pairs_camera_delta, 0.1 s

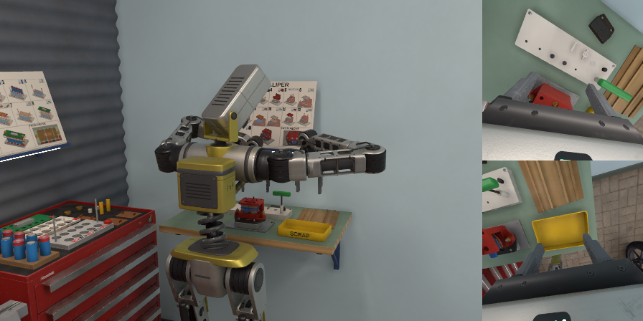R 264 114 1801, 6 94 32, 93 7 -37, 76. L 62 124 2006, 3 92 40, 100 1 -10, 96. Base. Camera 651, -1 -98 -20

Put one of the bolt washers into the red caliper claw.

R: position x=+0 y=+0 z=+0 | L: position x=+22 y=+11 z=+43 rotation rx=+6.3 ry=-5.7 rz=-2.0 grip=-40 | base forward=+0 left=+0 turn_left=+0.0
